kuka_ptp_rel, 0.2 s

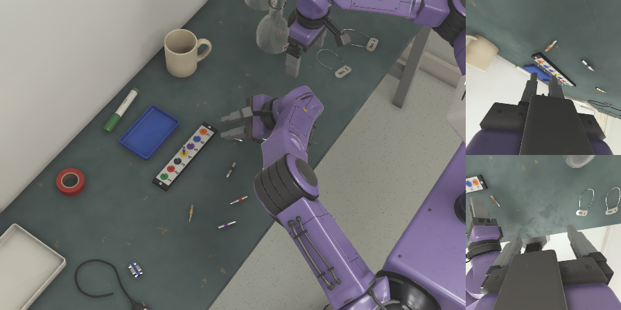R joints 87 50 110 95 38 137 172, 526 -249 195, 0 0 -100, 0 -100 0, 94. L joints 111 -15 50 76 -82 -81 -19, 595 -59 74, 69 25 -68, -55 79 -26, 26. Torso joints 690. Camera 67 748 1546, 28 -44 -86, -82 -57 3

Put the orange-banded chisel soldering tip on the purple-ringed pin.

R: PTP_REL {A1 0.02, A2 -0.08, A3 -0.04, A4 -0.06, A5 -0.03, A6 0.01, A7 0.02}
L: PTP_REL {A1 -4.08, A2 -0.36, A3 1.65, A4 -1.76, A5 -4.22, A6 -2.37, A7 -9.61}
